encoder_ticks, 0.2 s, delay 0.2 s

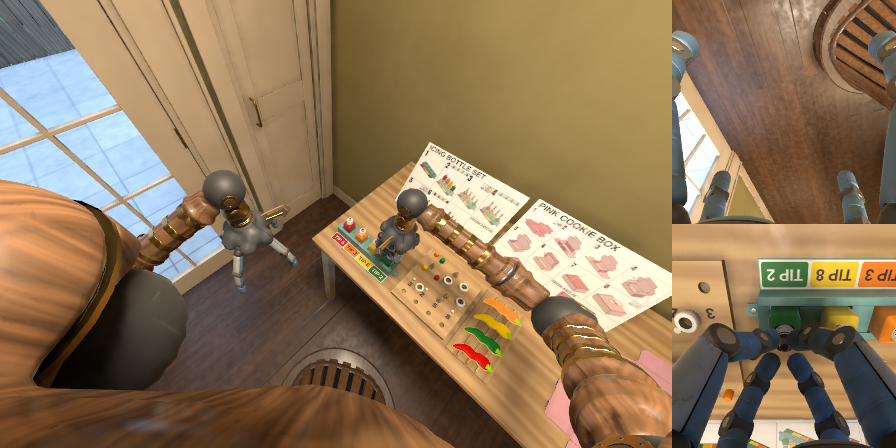R joints 39 47 -93 106 47 -98 49, 570 -54 125, 1 0 -100, 97 26 1, 18, tips 0 -19 179, 18 0 180, 0 19 179, -19 0 179. L joints -82 -52 77 147 58 -115 136, 365 341 268, -1 0 -100, 0 -100 0, 195, tips 0 110 179, 110 0 179, 0 -110 179, -110 0 179. Torso joints 523. Base. Camera 104 23 935, 53 16 -83, 29 -96 0
2494,2582,993,3253,2585,928,2609,18,0,-19,179,18,0,180,0,19,179,-19,0,179,1120,1459,2928,3720,2708,737,3592,195,0,110,179,110,0,179,0,-110,179,-110,0,179,523,0,0,2048

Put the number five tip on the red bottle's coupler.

2590,2584,959,3327,2590,903,2608,28,0,-25,179,25,0,179,0,24,179,-24,0,179,1120,1459,2928,3721,2708,737,3592,195,0,110,179,110,0,179,0,-110,179,-110,0,179,523,0,0,2048
